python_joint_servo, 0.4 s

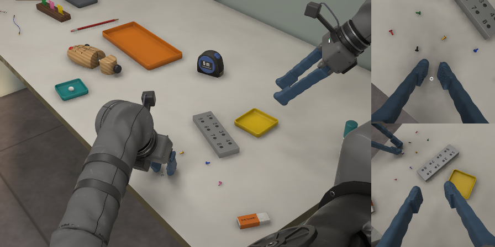R joints 43 71 -49 122 -123 61 -12, 531 -253 160, 50 45 -74, 67 -74 0, 40. L joints 46 20 -53 85 76 -80 -168, 624 0 19, 30 -47 -83, -84 -55 0, 17. Camera -71 410 726, 67 -45 -59, -58 -81 -3
right.servo_j([0.759, 1.240, -0.849, 2.131, -2.141, 1.066, -0.218])
right.gripper.move(0.040)
left.servo_j([0.803, 0.352, -0.926, 1.490, 1.320, -1.390, -2.928])
left.gripper.move(0.017)

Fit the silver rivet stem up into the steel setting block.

left.servo_j([0.801, 0.358, -0.925, 1.501, 1.322, -1.393, -2.924])
